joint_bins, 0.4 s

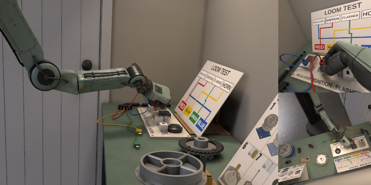R joints 8 22 73 31 -46 20, 789 36 79, 30 64 -70, 91 -42 1, 5, tips 20 39 148, 21 73 150, 8 54 76, -14 52 67. Torso joints 707. Base. Camera -59 -1164 431, 52 83 -20, 85 -52 5

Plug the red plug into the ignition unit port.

128 128 123 130 132 124 0 128 128 128 128 128 128 128 128 128 128 128 128 128 128 128 128
